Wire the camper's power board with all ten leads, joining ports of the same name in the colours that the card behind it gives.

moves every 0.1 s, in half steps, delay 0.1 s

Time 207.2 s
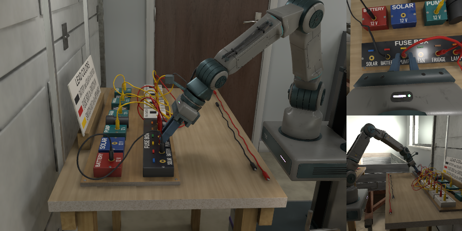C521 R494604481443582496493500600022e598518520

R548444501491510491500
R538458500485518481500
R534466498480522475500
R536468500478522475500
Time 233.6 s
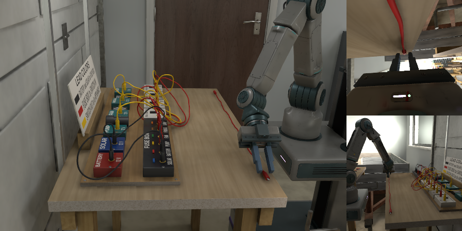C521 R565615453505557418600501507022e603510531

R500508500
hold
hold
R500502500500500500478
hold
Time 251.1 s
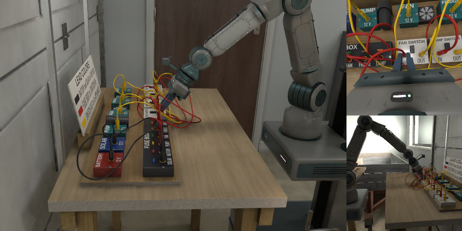C521 R491605538442581496493500600011e597508546

hold
hold
R500508500
R500498500
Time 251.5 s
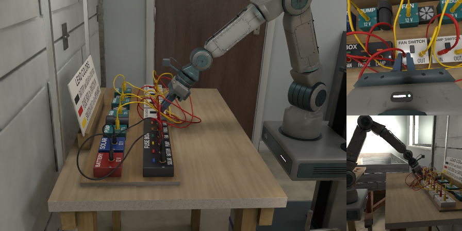C521 R491605538441580496493500600011e597508546

R500494500
hold
hold
R500494500500500500511
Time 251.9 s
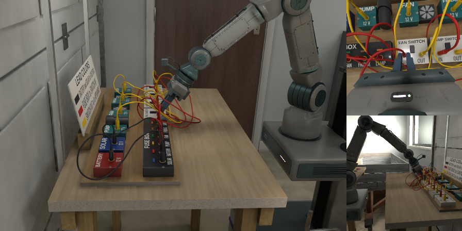C521 R491605538443582496493500600011e597508545

hold
R502498500
hold
hold
R516478501
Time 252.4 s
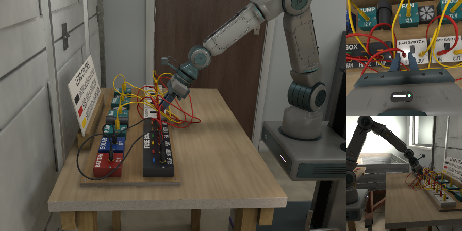C521 R491604538443582496493500600022e597508545

R534452502
R548430501500500496500
R550422503499500492500
R550418503501500490500
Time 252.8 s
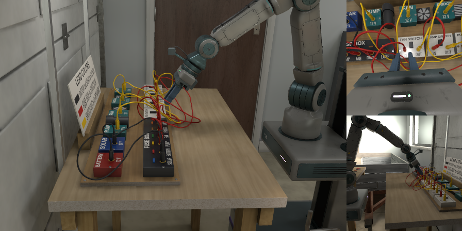C521 R498594538444583496493500600022e606505548

R550416503501500488500
R550418503501500486500
R552422505501502486500
R556428502501502486500
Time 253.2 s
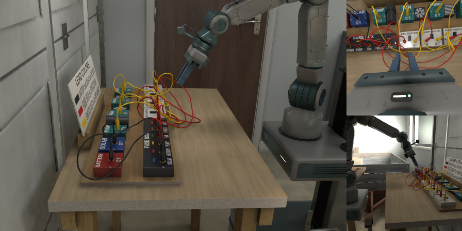C521 R509577539452587497493500600022e618501558

R552438501501500488500
R532464502499500492500
hold
hold
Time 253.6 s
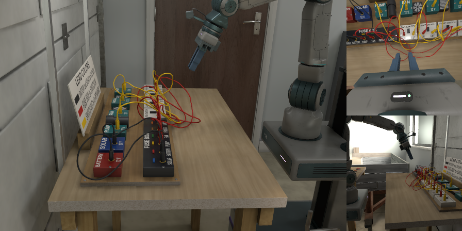C521 R518566540457590497494500600022e625500567

R500500500
hold
hold
hold
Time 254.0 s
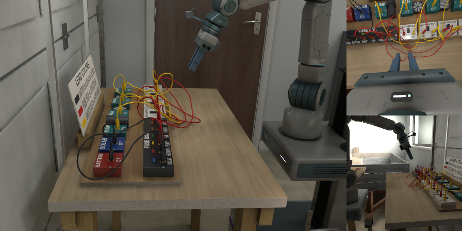C521 R518567540458591497494500600022e625500567

hold
hold
hold
hold
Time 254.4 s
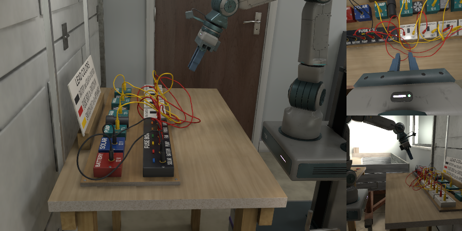C521 R518567540458591497494500600022e625500567

hold
hold
hold
hold
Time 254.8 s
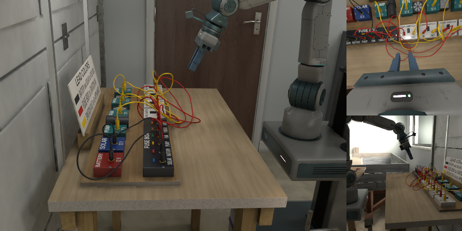C521 R518567540458591497494500600022e625500567

done
